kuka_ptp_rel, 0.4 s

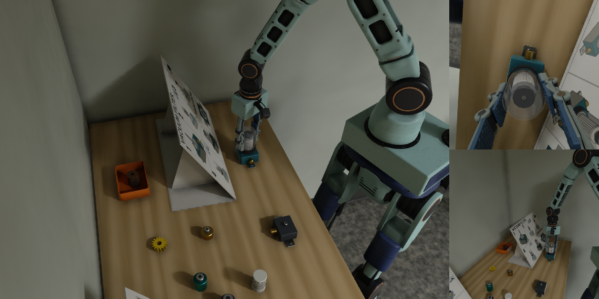R joints 52 31 -1 123 1 26 30, 274 -321 74, 0 -1 -100, 99 12 0, 49. Torso joints 437. Camera 929 429 1001, -43 -57 -70, -80 60 1

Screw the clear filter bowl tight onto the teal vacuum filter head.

PTP_REL {A1 -10.98, A2 0.97, A3 -12.55, A4 -0.22, A5 14.04, A6 1.16, A7 34.67}
GRIP(40.2)
